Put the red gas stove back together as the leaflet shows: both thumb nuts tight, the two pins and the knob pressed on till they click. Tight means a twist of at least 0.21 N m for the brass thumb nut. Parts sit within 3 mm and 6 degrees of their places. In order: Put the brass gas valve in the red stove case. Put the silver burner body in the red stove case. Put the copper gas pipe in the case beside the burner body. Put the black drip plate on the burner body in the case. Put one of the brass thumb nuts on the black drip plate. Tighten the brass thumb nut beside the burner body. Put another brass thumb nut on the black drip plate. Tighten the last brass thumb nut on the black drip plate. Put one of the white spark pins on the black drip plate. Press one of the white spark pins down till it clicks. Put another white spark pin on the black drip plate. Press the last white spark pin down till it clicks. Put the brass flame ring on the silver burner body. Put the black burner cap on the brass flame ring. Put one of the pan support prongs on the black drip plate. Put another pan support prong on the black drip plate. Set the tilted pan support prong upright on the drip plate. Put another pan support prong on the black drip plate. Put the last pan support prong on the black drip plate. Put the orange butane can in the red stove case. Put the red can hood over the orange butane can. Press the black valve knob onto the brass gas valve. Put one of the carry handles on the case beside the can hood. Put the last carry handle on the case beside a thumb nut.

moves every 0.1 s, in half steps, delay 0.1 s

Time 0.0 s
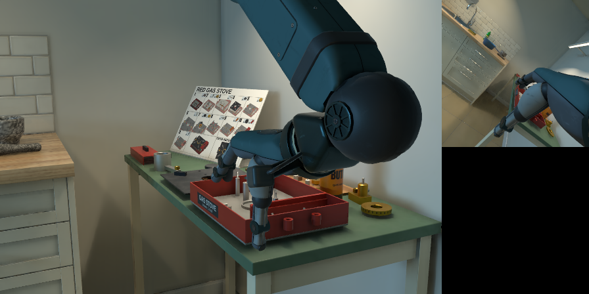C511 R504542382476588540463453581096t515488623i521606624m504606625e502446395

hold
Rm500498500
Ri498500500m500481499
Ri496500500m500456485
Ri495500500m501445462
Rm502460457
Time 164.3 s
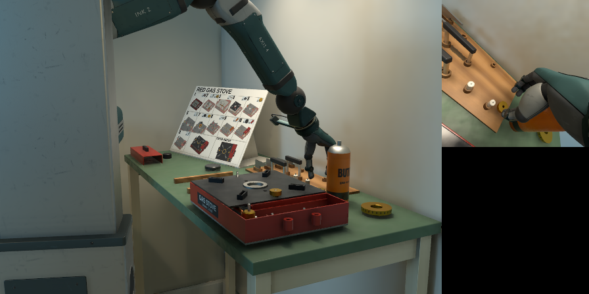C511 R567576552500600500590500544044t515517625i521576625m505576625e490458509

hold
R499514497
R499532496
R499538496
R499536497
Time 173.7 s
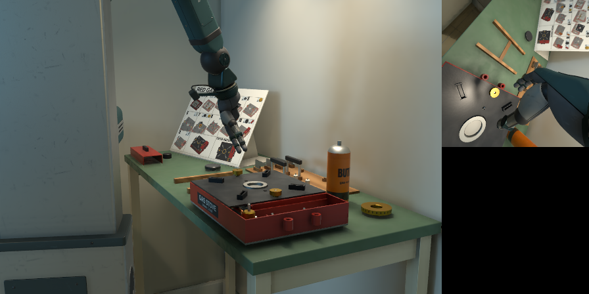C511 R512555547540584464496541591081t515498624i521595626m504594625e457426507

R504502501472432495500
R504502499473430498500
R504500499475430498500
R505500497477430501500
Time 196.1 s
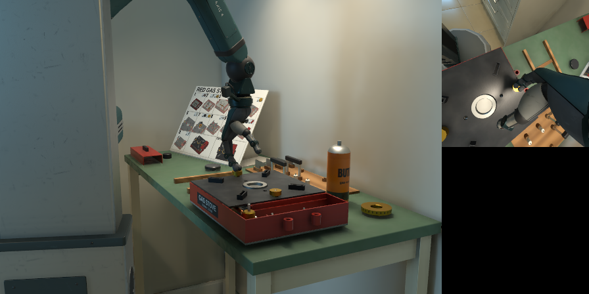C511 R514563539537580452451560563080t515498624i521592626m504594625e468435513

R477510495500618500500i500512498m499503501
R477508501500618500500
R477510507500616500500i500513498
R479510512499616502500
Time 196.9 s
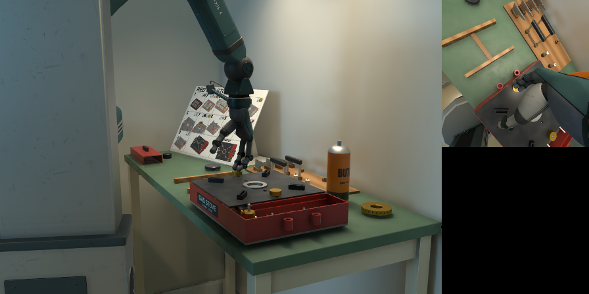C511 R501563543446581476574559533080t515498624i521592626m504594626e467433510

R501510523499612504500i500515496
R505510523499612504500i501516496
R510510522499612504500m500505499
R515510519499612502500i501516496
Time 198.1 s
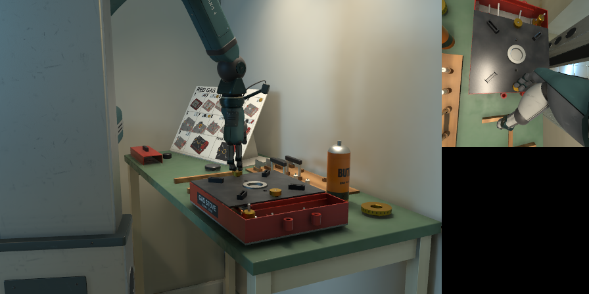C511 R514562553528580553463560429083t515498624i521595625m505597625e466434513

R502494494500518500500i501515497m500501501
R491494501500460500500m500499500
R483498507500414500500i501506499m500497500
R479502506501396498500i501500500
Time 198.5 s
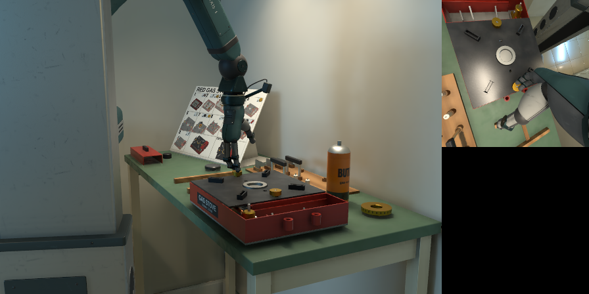C511 R514561553525580554466560427089t515498624i522608622m505597625e465432512

R480500504501392498500i499489503
R479500500500390500500i499487503
R478500497500390500500i499489502
R479500493500392500500i499492501
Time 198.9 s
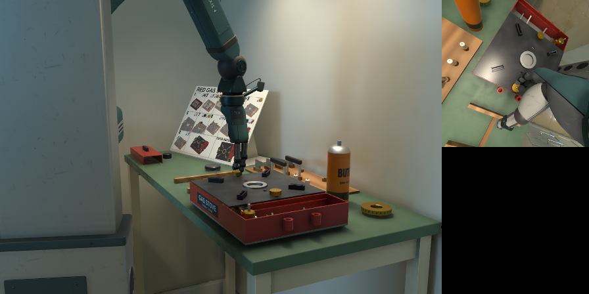C511 R507561553477580556529560426084t515499624i522599625m505596626e465432511

R481500488500392500500i500498500
R485500482500392500500
R488500479500392500500
R492500479500392500500
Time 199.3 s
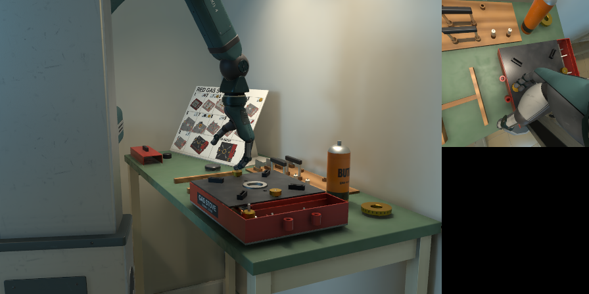C511 R502561549444580522574560471082t515498624i521595625m505596626e466432510

R497500478500390500500
R503500478500390500500
R507500479500390500500
R511502480500388500500
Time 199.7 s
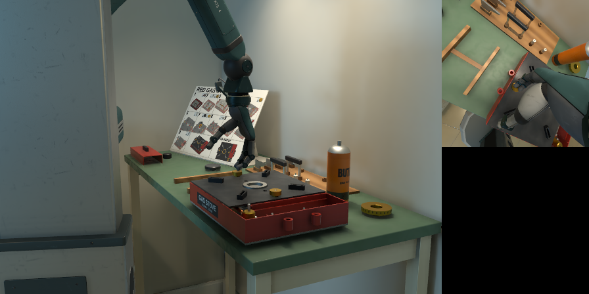C511 R502561543446580474572560535082t515498624i521595625m505596626e467433510

R514500482500388500500
R518500485500388500500
R520500490500388500500
R523500495500386500500
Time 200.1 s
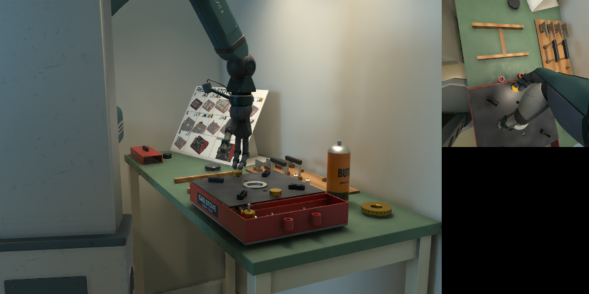C511 R507561538484580442521560577082t515498624i521595625m505596626e468434511

R523500499500386500500
R522500505500386500500
R522500509500386500500
R518500514500386500500
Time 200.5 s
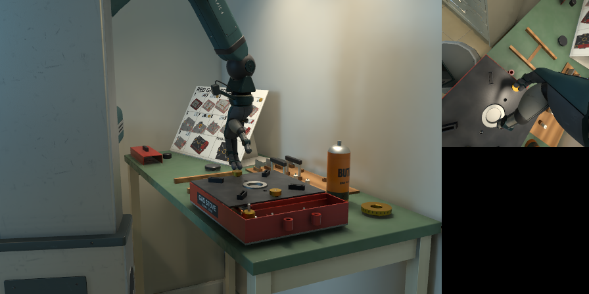C511 R514561538534580450455560566082t515498624i521595625m505596626e467434512

R515500518500386500500
R510500520500386500500
R507500523500386500500
R503500524500386500500
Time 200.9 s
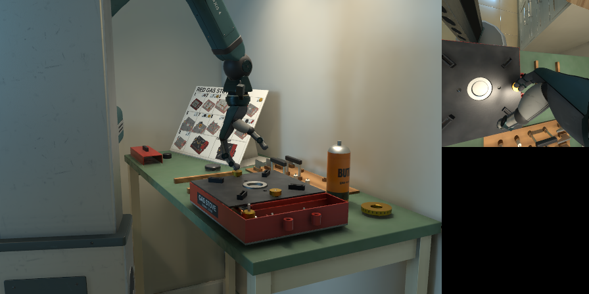C511 R518561544560580493421560509082t515498624i521595625m505596626e466434513

R499502523500394500500
R498510514500436500500
R501516504500478500500
R502512501
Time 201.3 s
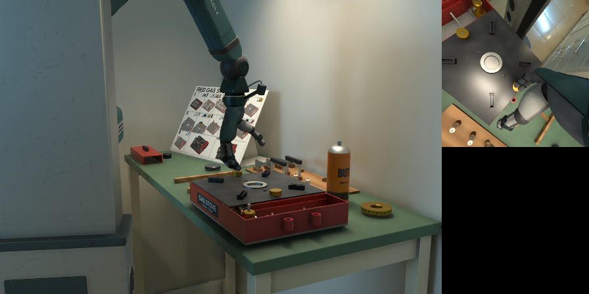C511 R517562549553580528429560463082t515498624i521595625m505596626e466434513

Ri500502500
Rm499501500
Ri500504500
R504508499501508498500
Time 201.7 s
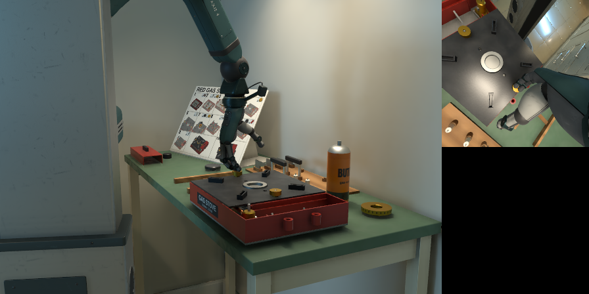C511 R517563549552581529430559461080t515498624i521592626m504594625e466434514

R507508492501548498500i500505500m500502500
R507508483501592496500i500506499
R503508478501612496500i500507499m500502500
R500508475501616498500i500508499
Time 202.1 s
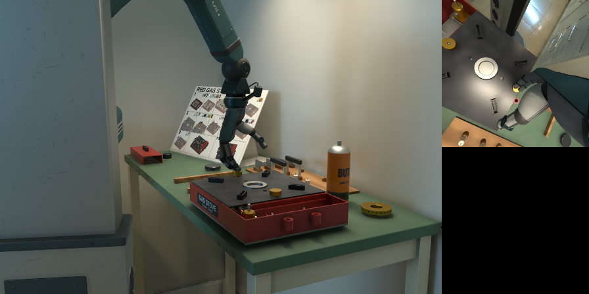C511 R518563547559581509421559486079t515498624i521591626m504594625e467435514

R493508477501616498500
R488510479501616498500i500508498
R483510482501618498500i500509498
R480508485501618498500i500510498
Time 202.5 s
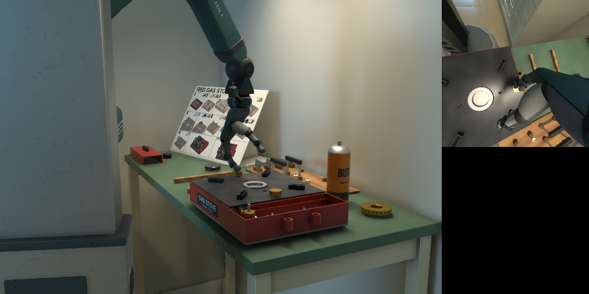C511 R515563539541580456444560557080t515498624i521591626m504595625e468436513

R478508491501618498500i500511498
R477508495500616500500i500511498m500502501
R477508501500616500500i500512498
R477508507500616500500
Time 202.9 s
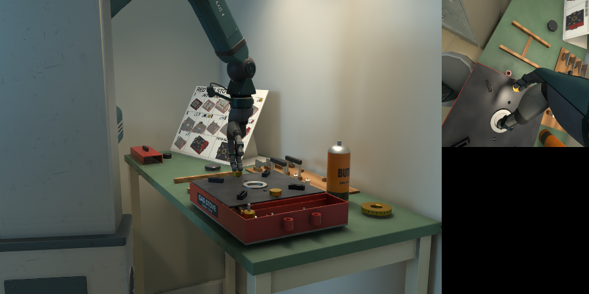C511 R509563537501580440499560580080t515498624i521592626m504595625e469435512

R479508512499616502500i500513497m500502501
R482510515499614502500
R486512518499614502500i500513497
R489514522499614502500i500514497
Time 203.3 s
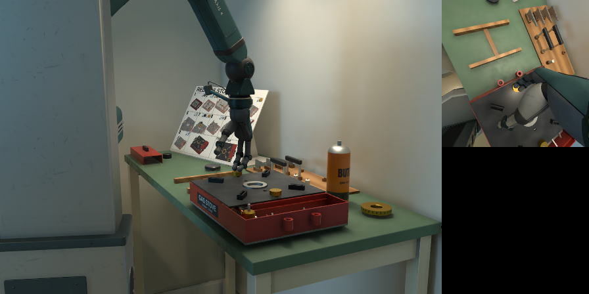C511 R502563541452580465565559547080t515498624i521592625m504594625e468434511

R493516523499612502500
R496518524499612504500i500515497
R500520525498612506500m501504500
R505522525498610506500i501516497m501505500
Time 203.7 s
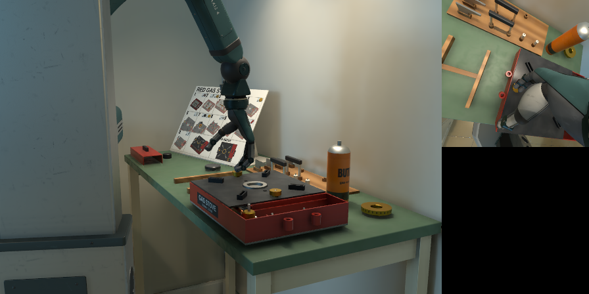C511 R501563547442581507581559492079t515498624i520592625m503593625e467433510

R507526523498608506500i501517496
R512528523498610506500i502519496
R517530520499610504500m502506501
R520530517499610504500i502521496
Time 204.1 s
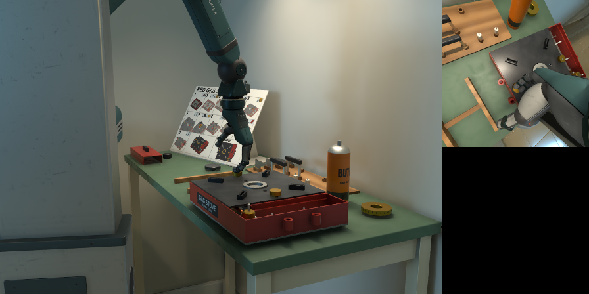C511 R506563553469580552542560432078t515498624i520589625m504593624e466433512

R523530514499612502500i503523495
R527530509499612502500i503525495m501507503
R528530503500612500500i503527494
R527528496501606496500i504528493m500507503
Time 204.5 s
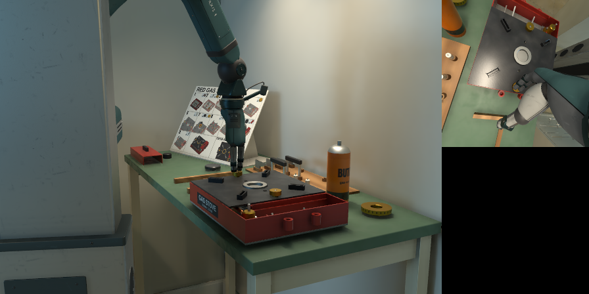C511 R512564554515581557477559422077t515498624i520588626m506594624e467435514

R518518495504568495500i504529492m499507503
R509508499504526495500i504530492
R503500499i503527492
R497496497503496497500m500503502
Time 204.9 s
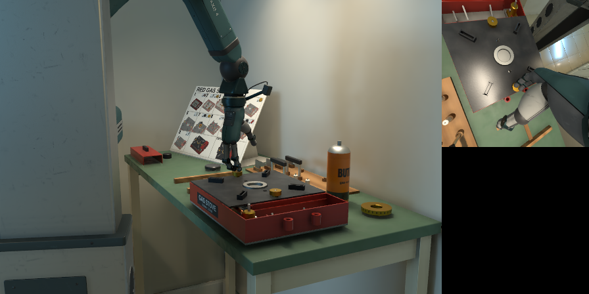C511 R516562553536581546449559437086t515498624i522599625m504599626e466434513

R490498499503456497500i502517493m500500501
R484500505503414497500i500505497m500495499
R480500508503394499500i498486504m500496498
R479500506500392500500i498483505m500496498
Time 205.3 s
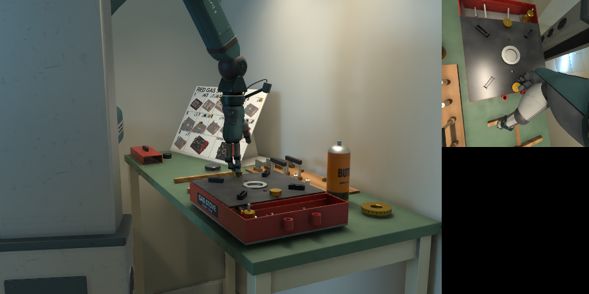C511 R512561553514580558481560422092t515499624i523614621m504597627e465432512

R479500501500392500500i498487503
R478500497503392499500i499489502
R480502491501392498500
R481500488500392500500
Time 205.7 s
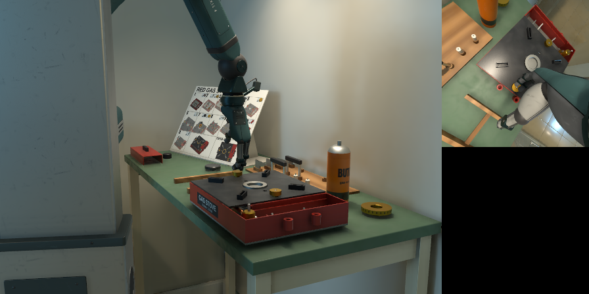C511 R506561553472580553537560429083t515499624i521598625m504595625e465432511

R485500482500390500500
R489502482500398500500
R491512489500436500500
R493520496
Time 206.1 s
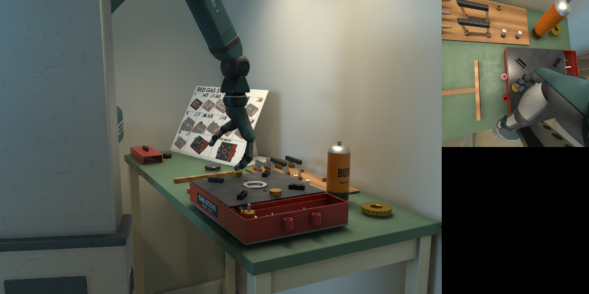C511 R502561549442580517577560477081t515498624i521595625m504595625e466432510

R494522500500496500500
R491528503499506502500i501502500
R492530512497546503500i501504500
R495530522496586505500i502507500m500504501
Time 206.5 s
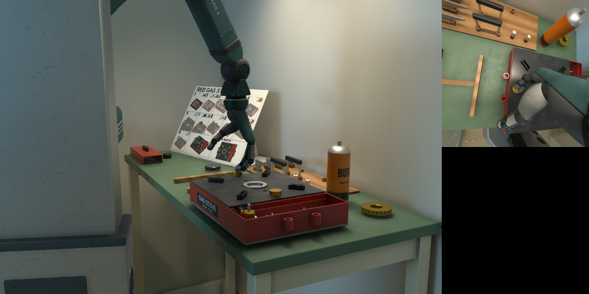C511 R502563548443581514579559485077t515498624i520590626m504592625e467433511

R500528525496604507500i502510499m500505501
R507528525496608505500i503513499m500507502
R512528523499610504500i503516498
R517528518499612504500i504518498m500508503
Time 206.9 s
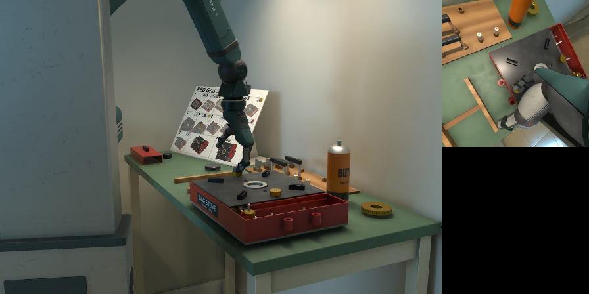C511 R505564553464580549549560437074t515498624i519585626m505591623e467433512

R521528513499612504500i504520497m499509503
R524528510500612500500i504522496m498510503
R527528502501612498500i504524495m498511503
R526528498501608498500i504525495
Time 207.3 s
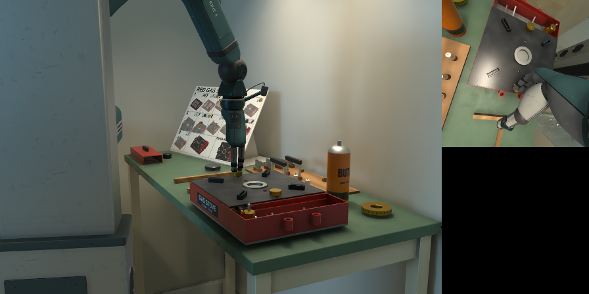C511 R512564554509580559486559421075t515499624i521585626m505591624e467434513

R518528502501568496500i503526495m498512503
R509530505504526495500i503526494
R506530506i503527494m498511503
Ri503527493m498511503
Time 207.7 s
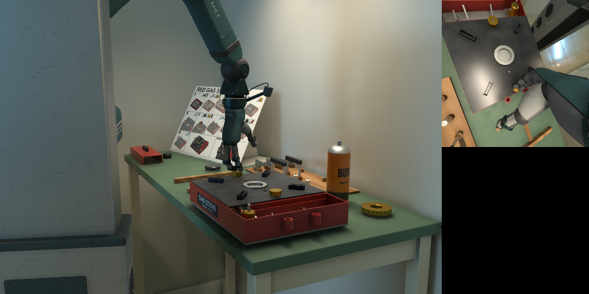C511 R515564552535582546449558436078t515499624i522589626m505593624e467435514

Ri502528492
Ri502528492m497511503
R504530506i502529491
R503512503i502529491m498512502
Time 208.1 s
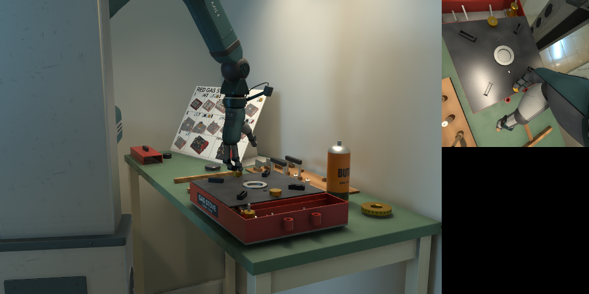C511 R516563552535582545449557436080t515499624i522592626m504594626e467435514

R501494503
R498480499i501522492m498511500
R494470494i500513495m499508499
R497474495i498487505m501497499
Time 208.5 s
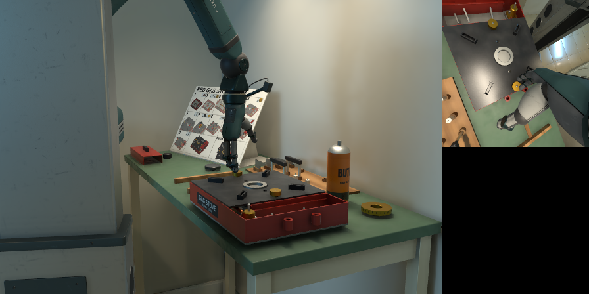C511 R515559552537580546450559437096t515498624i523619617m502606627e464432512

Ri498478508m502491499
Ri498480506m502490498
Ri499489503
R498496499t500506500i500491501m500498499
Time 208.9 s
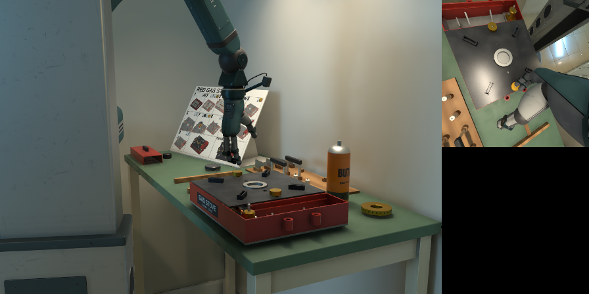C511 R516557552538580547450560438082t515499624i521597625m504595625e463431511

R502482501501494498500t500512500i500487500m500488500
R510468503503484497500t500512500i500489500m500488500
R519476506504468493500t500511500i500489500m500488500
R527492509506450489500t500510500i500488500m500488500
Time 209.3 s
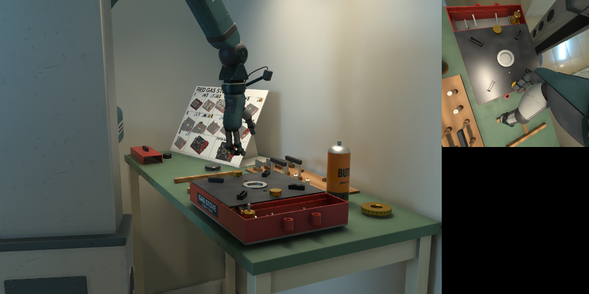C511 R517552553534578553460563433057t515511625i521583625m504583625e462428509

R534502511505438485500t500510500i500488500m500488500
R540502513504432482500t500509500i500495500m500489500
R540500513502428480500t500502500i500495500m500495500
R539500515500428479500t500503500m500497500
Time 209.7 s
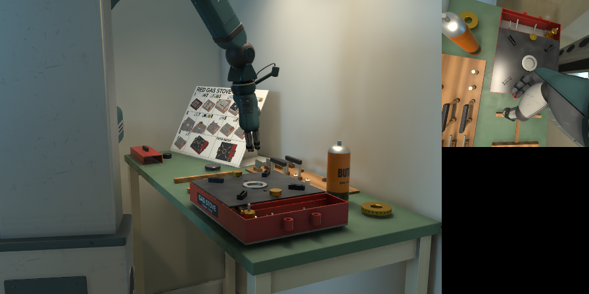C511 R524552556515574566498567426036t515521625i521573626m504571625e464429508

R539502515497428476500t500501500i500498500m500499500
R539500515495430475500t501506499i500496499m500497499
R539500517493430475500t501503500i500498500m500499500
R536500518492430474500t500501500i501500500m500501500
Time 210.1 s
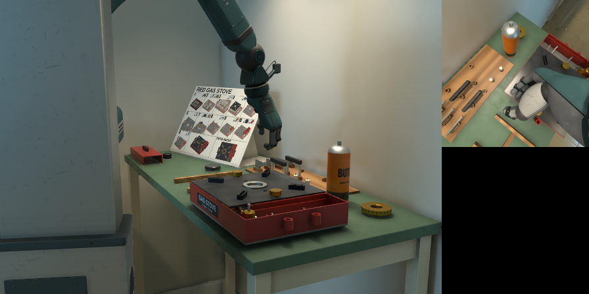C511 R532552560488576565553559440028t515525624i521568625m504568625e469433508

R536498518490432474500i500501500m500501500
R536498518488432471500i500501500m500501500
R534498519486432470500
R532498519485432470500
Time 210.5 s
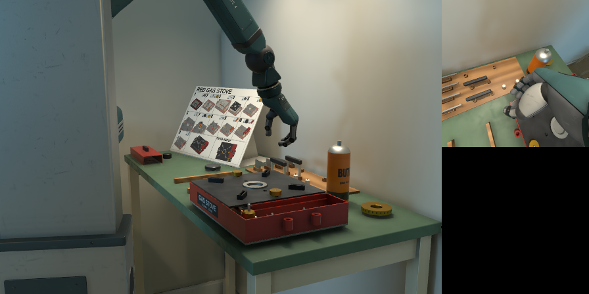C511 R539552563476585547588540473030t515524624i521569625m504569625e472436509

R531498521483434469500
R529498520481436469500
R529498520479436468500
R529500522479436466500
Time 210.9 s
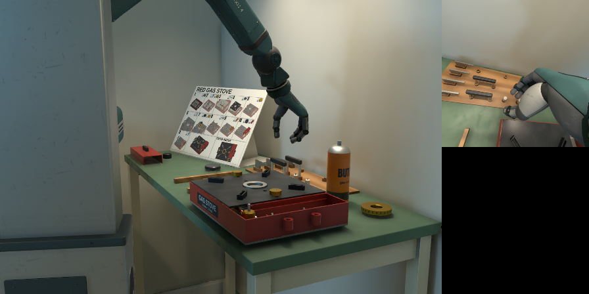C511 R547552567479595522597517517030t515524624i521569625m504569625e474439511

R525514521477440467500
R522530518479446468500
R517560514485460476500
R510582509490476484500
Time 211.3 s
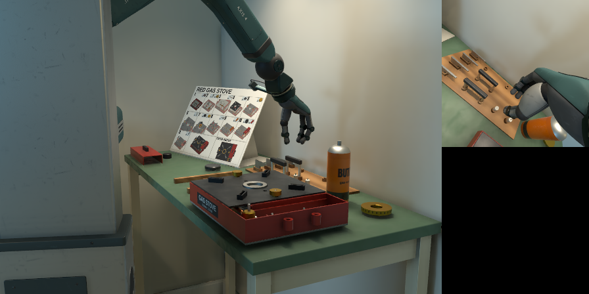C511 R552559570497600502585502552030t515524624i521569625m504569625e478446514

R503576503496488492500
R500554500499496497500
R498528499
hold
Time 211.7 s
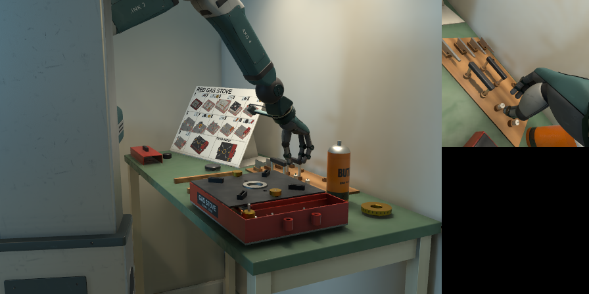C511 R553571570500600499582500557030t515524624i521569625m504569625e482453517

R500500500
hold
R500502500
R502516501
R503530499
R501538498
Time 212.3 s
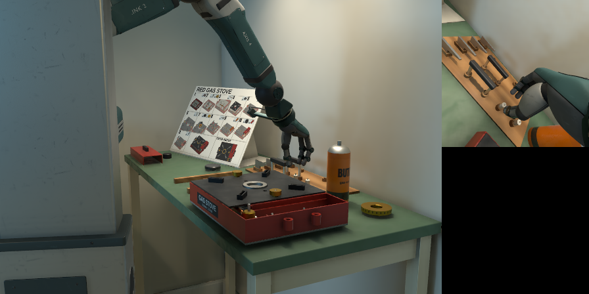C511 R553574570500600500583500557030t515524624i521569625m504569625e483456518

R500538500
R500534500
R500526500
R500514500
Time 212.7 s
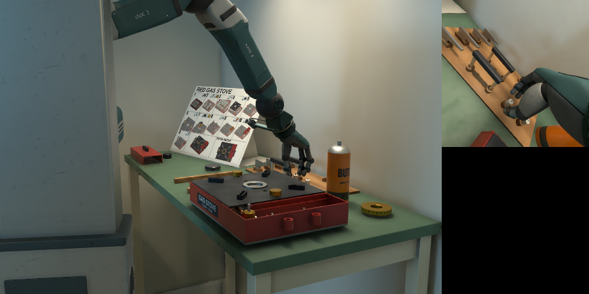C511 R553582570500600500583500556030t515524624i521569625m504569625e485461519

hold
hold
Rt500505500i500495500m500496500
hold
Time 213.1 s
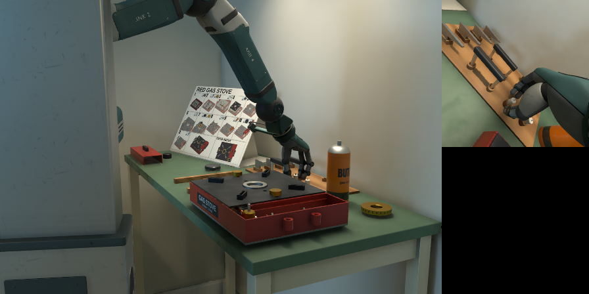C511 R553583570500600500583500556028t515525624i521568625m504569625e485462520

Rt500505500i500495500m500495500
Rt500505500i500495500m500495500
Rt500504500i500495500m500495500
Rt500504500i500495500m500495500
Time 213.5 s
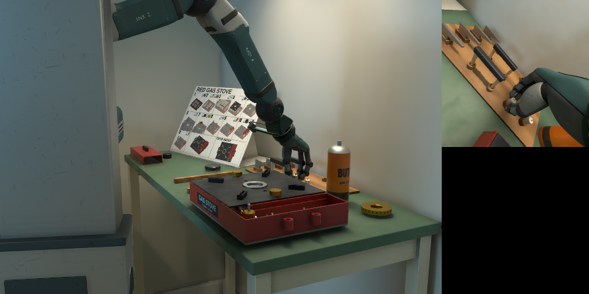C511 R553583570500600500583500556015t515532624i521561625m504562625e485462520

Rt500504500i500495500m500495500
Rt500505500i500495500m500495500
Rt500505500i500495500m500495500
Rt500500499i500499500m500495500
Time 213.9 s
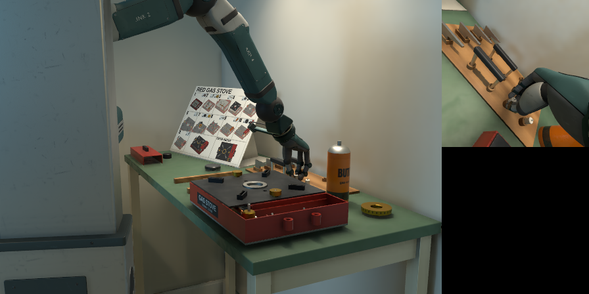C511 R553583570500600500583500556007t515535625i521557626m504557626e485462520

Rt500504499i500497499m500500499
Rt500508497i499495498m500500499
Rt501510497m500500499
Rm500498499
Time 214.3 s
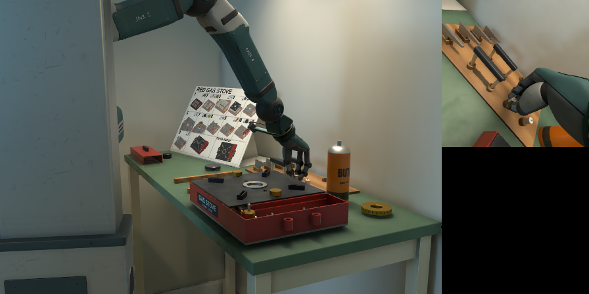C511 R553583570500600500583500556005t515536624i521556626m504557625e485462520

Rt501507498i500495498m500497499
hold
hold
R500488500
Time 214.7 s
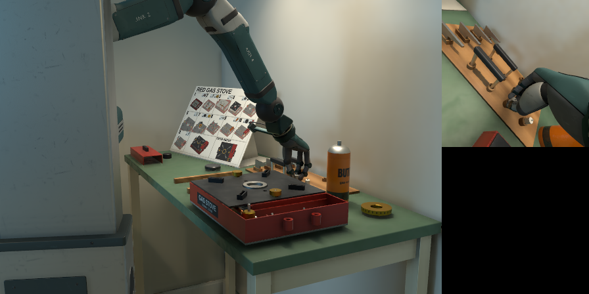C511 R553583570500600500583500556005t515536624i521555625m504557625e485462520

R500474500
R501466498
R500464500
R500466500
